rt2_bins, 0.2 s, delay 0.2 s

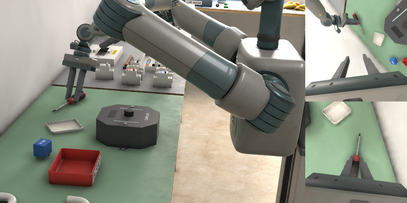R 721 -366 864, 14 36 -92, 93 -36 0, 27. L 565 -137 1168, 79 -21 -57, -40 54 -75, 54. Base. Camera 277 1380 1512, 7 -94 -34, -99 -9 5

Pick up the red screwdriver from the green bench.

0 126 140 157 130 140 105 254 128 128 128 128 128 128 147 128 128 128
